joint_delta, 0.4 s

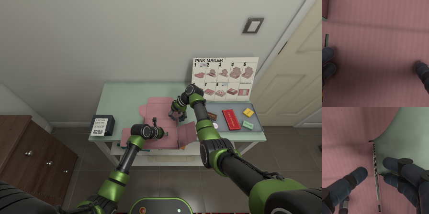R joints -5 30 57 40 -89 96, 617 -103 50, -10 0 -99, -1 -100 0, 20, tips 0 -19 145, 12 18 147, -12 18 147. L joints -20 0 92 33 -61 94, 524 31 21, 38 4 -92, 1 -100 -4, 104, tips 0 61 146, 12 -60 147, -12 -60 147. Torso joints 641. Base. Head 0 54. Camera 108 0 891, 58 0 -81, 0 -100 0

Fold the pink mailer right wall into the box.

R500503496500501499485t500507500i500492500m500491500 L500503477503511491501t500503500i500500500m500505502 T499 B500500500
